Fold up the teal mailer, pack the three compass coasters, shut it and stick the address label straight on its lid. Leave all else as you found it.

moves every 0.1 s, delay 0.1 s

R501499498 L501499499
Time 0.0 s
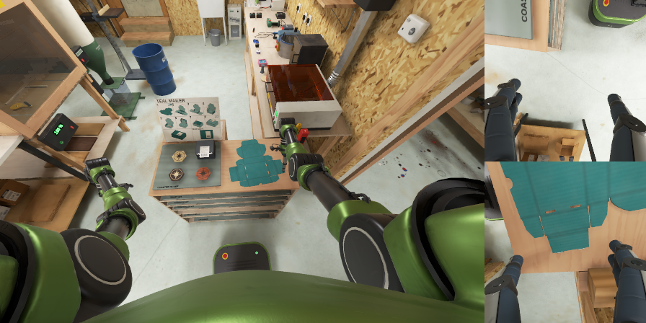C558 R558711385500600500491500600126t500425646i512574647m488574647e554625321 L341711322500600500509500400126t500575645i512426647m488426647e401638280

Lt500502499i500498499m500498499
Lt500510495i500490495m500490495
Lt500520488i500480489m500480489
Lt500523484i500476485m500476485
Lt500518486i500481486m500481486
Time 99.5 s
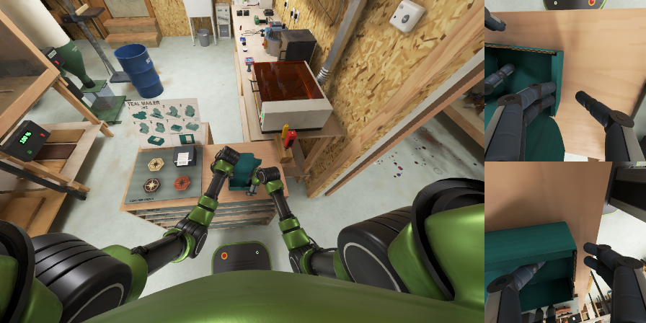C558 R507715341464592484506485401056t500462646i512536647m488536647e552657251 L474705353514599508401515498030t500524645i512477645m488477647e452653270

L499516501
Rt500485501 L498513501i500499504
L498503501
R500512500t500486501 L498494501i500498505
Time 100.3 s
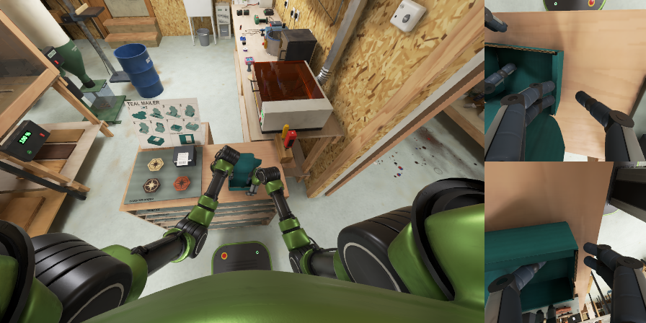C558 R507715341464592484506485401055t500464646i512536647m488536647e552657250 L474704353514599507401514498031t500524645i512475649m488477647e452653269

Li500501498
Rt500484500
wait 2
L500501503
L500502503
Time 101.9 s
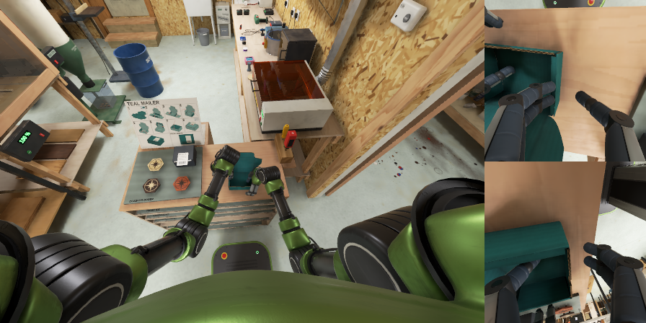C558 R507713340464592483503483402069t500450646i512536647m488536647e552657249 L474704353514599507401514498031t500524645i512477647m488477647e453653269

R508465502499503495500t500512500
R513470504500502495500t500513499
R522479508500501496500t500509499
R526488510
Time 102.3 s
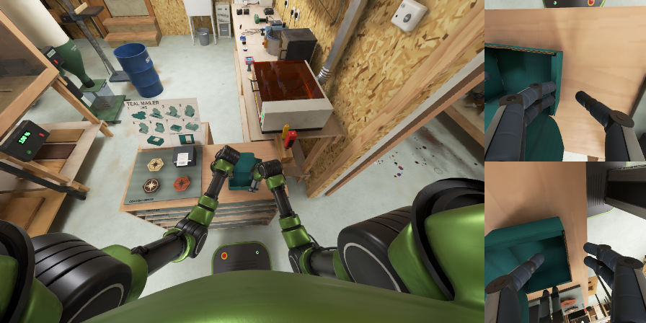C558 R510702341468593484498482402059t500460646i512536647m488536647e552657250 L474704352514599508401514498031t500524645i512477647m488477647e452653268

R521499508t500502500
R511507504
R504512501
R500514499
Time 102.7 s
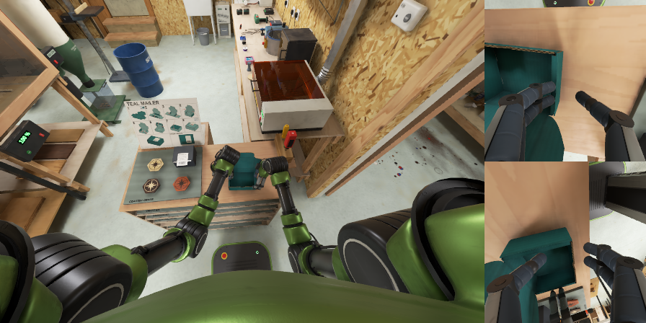C558 R517701344469594483497482402056t500463646i512536647m488536647e551657252 L474704352514599507401514498031t500524645i512477647m488477647e452653268

R500515498
R500518497
R500519496t500497501
R500516495497500499500
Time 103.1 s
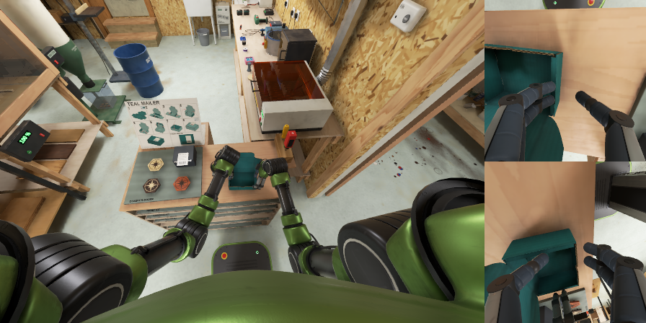C558 R517703346469594487497485401052t500467644i512536647m488536647e552657253 L474704353514599508401514498031t500524645i512477647m488477647e453653269

R501510494t500494502
R501502494t500492503
R500494494t500492503
R500488495t500492503
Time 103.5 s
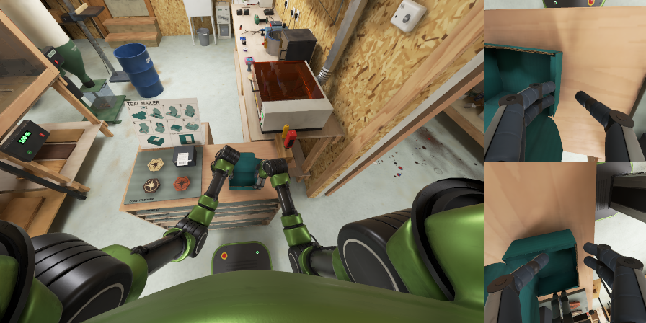C558 R517703345470594487497485401053t500465645i512536647m488536647e552657252 L474704353514599508401514498031t500524645i512477647m488477647e453653269

R500488497
Rt500499500
Rt500503499
hold
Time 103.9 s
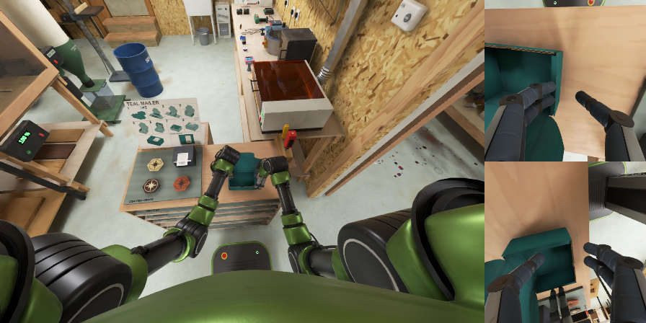C558 R517700344470594484497482402059t500460647i512536647m488536647e551657252 L474704352513599507401514498031t500524645i512477647m488477647e452653268

Rt500503499
Rt500501499i500499500m500499500 Lt500501500i500499500m500499500
R510494500500507501500t500502499i500498500m500498500 L491494499499503501500t500509500i500491500m500491500
R525484500499519504500t500508498i500493499m500493499 L477484498499508503500t500518500i500482500m500482500
R540476499499530506500t500505500i500495500m500495500 L464479497499511504500t500524500i500476500m500476500
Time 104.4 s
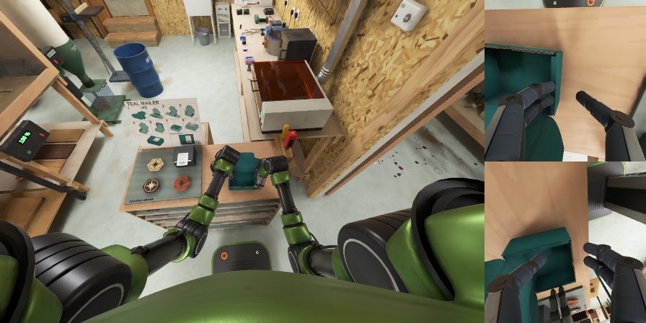C558 R517699344469594484496482402055t500463645i512535647m488535647e551657252 L473704352513599507401514499035t500527645i512475647m488475647e452653268

R547472498499536507500t500501501i500499500m500499500 L458481496499512504500t500526500i500473500m500473500
R539476498499531506500t500506500i500495500m500495500 L453487495498512504500t500519500
R523486498t500500501i500500501m500500501 L446493495498512504500i500489499m500489499
R509494500500508501500t500506499i500495499m500495499 L439496496499512504500
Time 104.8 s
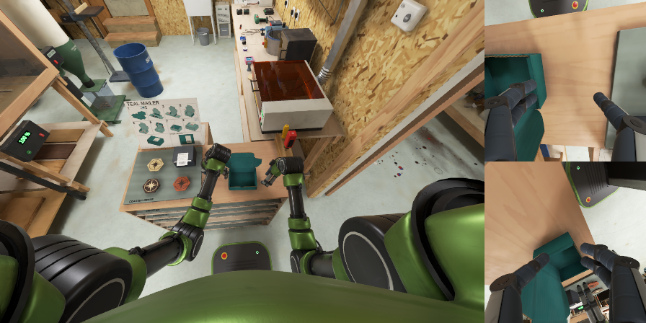C558 R531691344459591496463479409045t500468645i512531646m488531646e552657247 L460698352510599504401510511092t500555646i512446648m488446647e449654265

Rt500499500i500501500m500501500 L435498496499512505500
Rt500499500 L434499496499512505500
L435499495499511505500
L439501495499510504500
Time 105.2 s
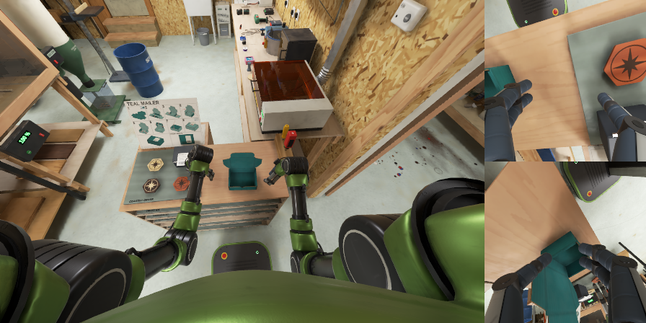C558 R533690345457590499457479412041t500470645i512529646m488529646e552657246 L440697350506600501403506525100t500559646i512442647m488442647e444655261

L446503495500508503500
L449508494500506503500
L449512494
L458512494
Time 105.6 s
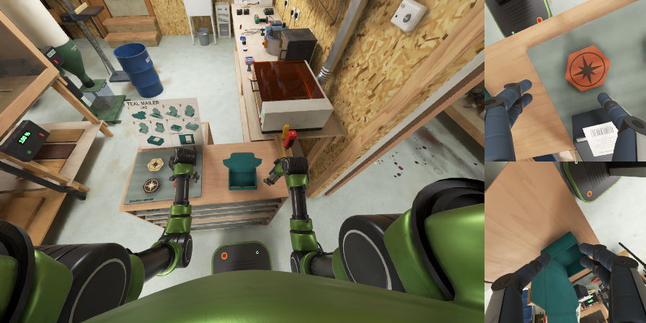C558 R533690345458591499457479412043t500469645i512530646m488530646e552657246 L421698349503600500406503535100t500559646i512442647m488442647e441656258

L474508496
hold
hold
hold
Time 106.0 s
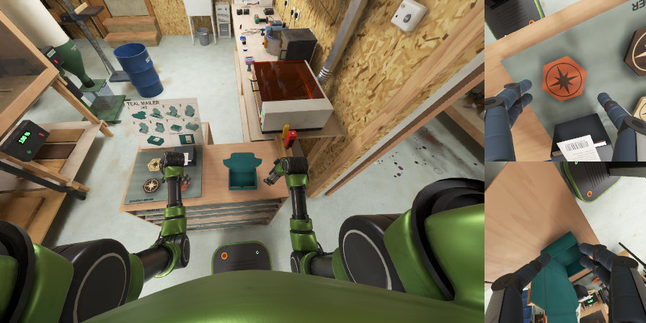C558 R533690345458591499457479412043t500469645i512530646m488530646e552657246 L410701348502600499407502536100t500559646i512442647m488442647e439656257

hold
hold
hold
L501498497
hold
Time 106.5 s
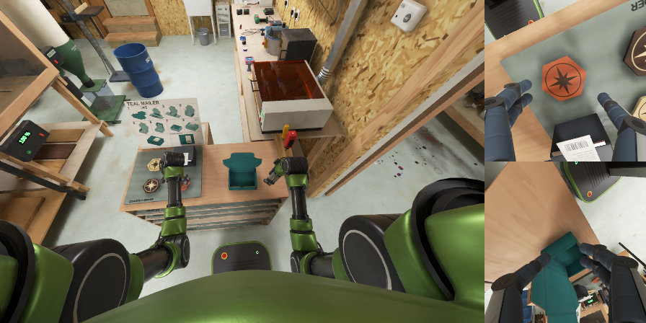C558 R533690345458591499457479412043t500469645i512530646m488530646e552657246 L410701348501600500407501536100t500559646i512442647m488442647e439656257

hold
hold
hold
L501515497499503500500t500499500i500501500m500501500
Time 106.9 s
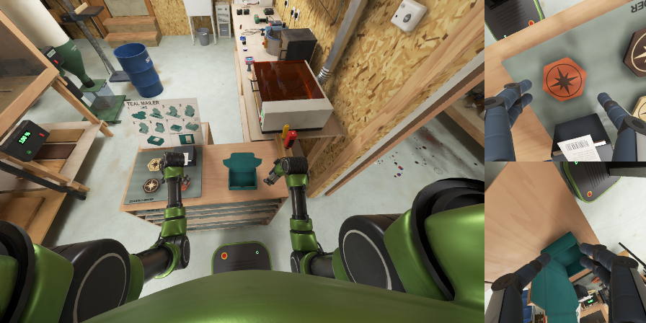C558 R533690345458591499457479412043t500469645i512530646m488530646e552657246 L410701347501600500407501536100t500559646i512442647m488442647e439656257

L502528495499506500500t500495501i500504501m500504501
L502532495t500498500i500502500m500502500
L502526497t500495500i500504500m500505500
L501519499t500500499i500501500m500501500
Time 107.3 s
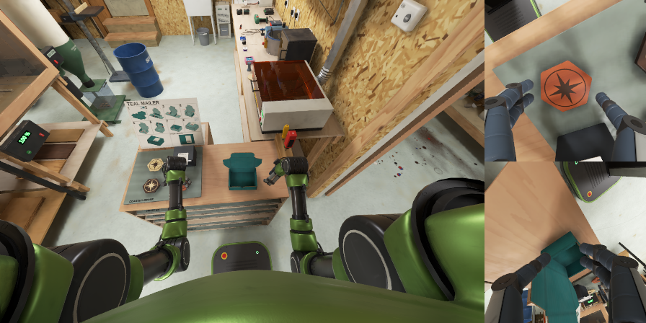C558 R533690345458591499457479412043t500469645i512530646m488530646e552657246 L411709346501600498409502540095t500556646i512445647m488444647e440656255

L501516499t500501500i500499500m500499500
L500511499
L500505499
hold
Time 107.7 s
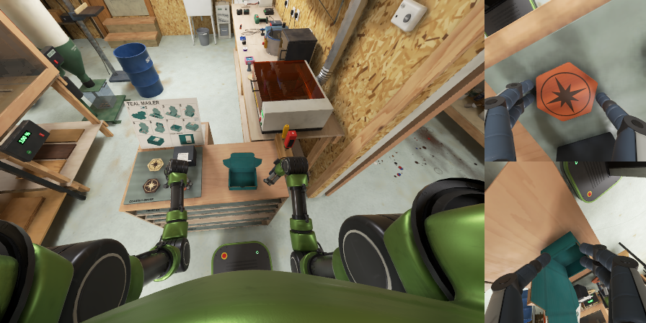C558 R533690345458591499457479412043t500469645i512530646m488530646e552657246 L411714346501600499409502541095t500557646i512445647m488445647e440656254

Lt500497500i500503500m500503500
Lt500489500i500511500m500511500
Lm500511500
Lt500489500i500511500m500511500
Lt500499500i500501500m500501500
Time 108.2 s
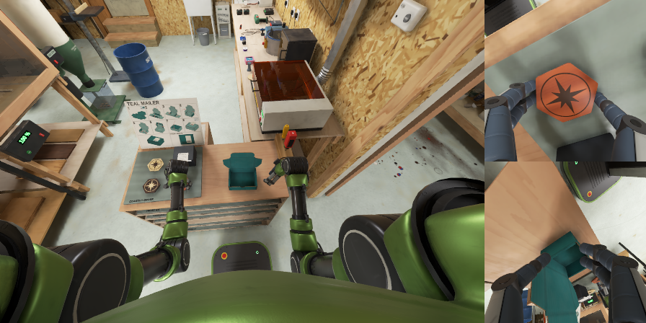C558 R533690345458591499457479412043t500469645i512530646m488530646e552657246 L411714346501600499409502541083t500551646i512451647m488451647e440656254

Lt500494500i500504500m500504500
Lt500489500i500507500m500507500
Lt500488500i500508500m500508500
Lt500487500i500509500m500510500
L500497499i500510500
L500493499
L500487499
L502481499
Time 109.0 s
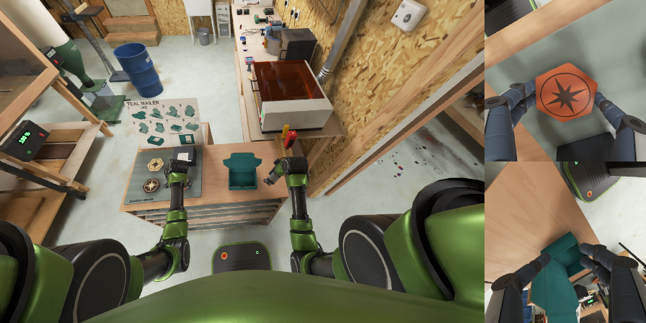C558 R533690345458591499457479412043t500469645i512530646m488530646e552657246 L411713346501600499409502541082t500550646i512451647m488451647e440656254

L508472499500501500500
L518466499
L529469498500502500500
L539478498500502499500
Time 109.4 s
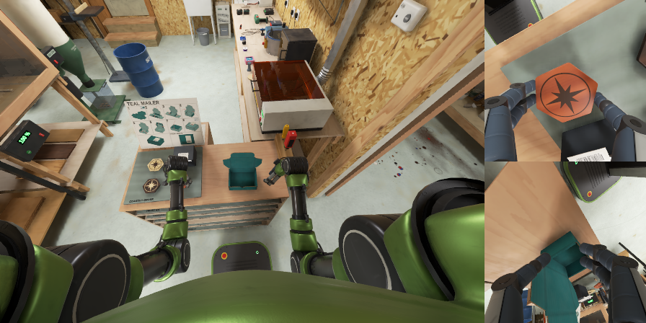C558 R533690345458591499457479412043t500469645i512530646m488530646e552657246 L414704346501600499409502541082t500550646i512451647m488451647e440656254

L552487497500503499500
L562492497500503499500
L569494497500504500500
L570495497500504500500
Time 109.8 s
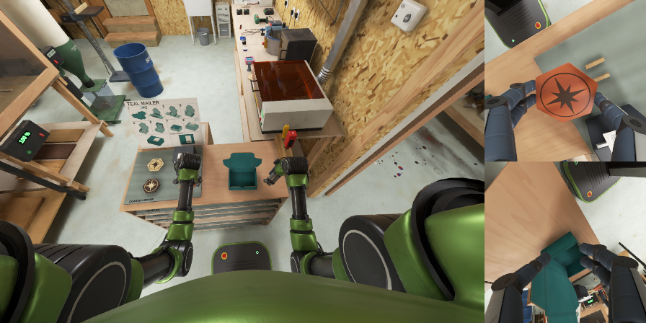C558 R533690345458591499457479412043t500469645i512530646m488530646e552657246 L431700346501600499410502544082t500550646i512451647m488451647e442657253

L566496497
L561497498500503499500
L561497500500503499500
L564498503500503499500
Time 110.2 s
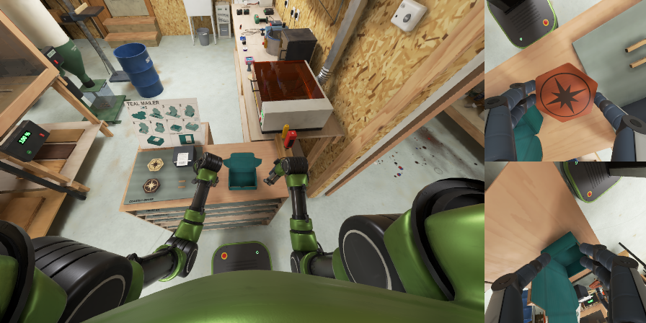C558 R533690345458591499457479412043t500469645i512530646m488530646e552657246 L453699345501600499412501548082t500550646i512451647m488451647e445656254

L568500507500503499500
L568502510500503499500
L564502511499503499500
L559502511
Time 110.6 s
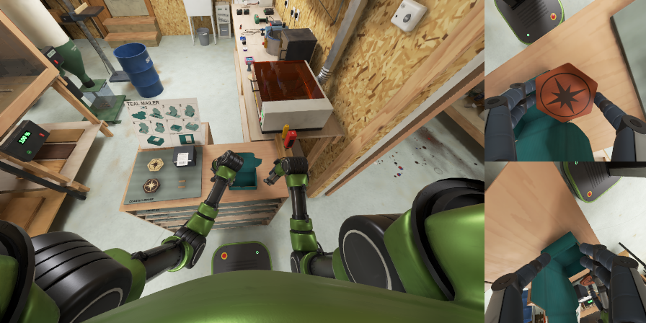C558 R533690345458591499457479412043t500469645i512530646m488530646e552657246 L475699348501600499414501551082t500550646i512451647m488451647e451655261

L559501511500502499500
L558501512
L543500508
L524499504
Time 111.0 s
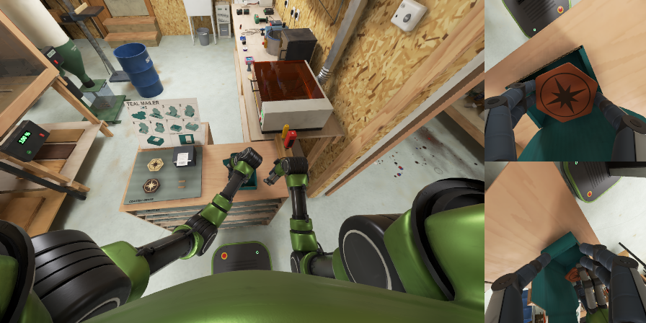C558 R533690344458591499457479412043t500469645i512530646m488530646e552657246 L495700352501600499415502553082t500550646i512451647m488451647e460651270

hold
R499499498
hold
hold
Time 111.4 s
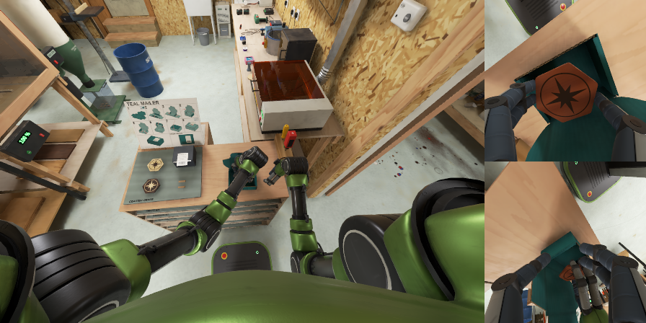C558 R533690344457591499457479412043t500469645i512530646m488530646e552657246 L499700353502600499415502553082t500550646i512451647m488451647e464649273

hold
hold
L498500499
hold
hold
